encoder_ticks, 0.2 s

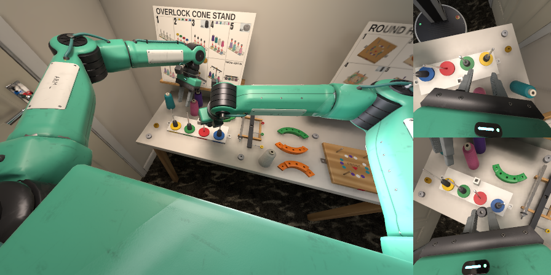R joints 91 12 -94 111 -116 76 71, 507 110 159, 38 26 -89, 55 -84 -1, 23. L joints 98 34 -108 78 108 -105 18, 608 269 147, -44 19 -88, 41 91 -1, 42. Torso joints 567. Base. Camera 127 20 588, 56 16 -81, 27 -96 0
3084,2179,976,3315,725,2907,2855,23,3161,2432,817,2931,3281,857,2254,42,567,0,0,2048

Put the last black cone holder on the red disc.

3107,2090,996,3204,737,2998,3010,0,3217,2422,758,2960,3202,862,1990,42,565,0,0,2048
